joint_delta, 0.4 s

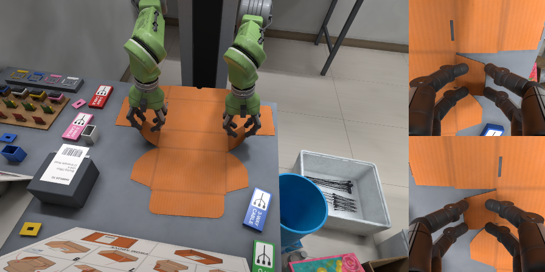R joints -9 25 37 36 36 -124 -39, 620 -145 63, 1 -12 -99, 0 99 -12, 20, tips 18 -17 146, 18 19 147, -18 19 147, -18 -20 147. L joints -9 35 11 59 123 134 48, 619 140 62, 0 12 -99, -1 99 12, 19, tips 19 17 146, 18 -19 147, -18 -19 147, -18 17 146. Torso joints 709. Base. Camera 1104 37 634, -62 -1 -79, -6 100 3

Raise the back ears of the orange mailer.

R498505495495503504499501t500499500i500502500m500502500r500515494 L498501498498503499503499t500500499i500498500m500498500r500499500 B500500500
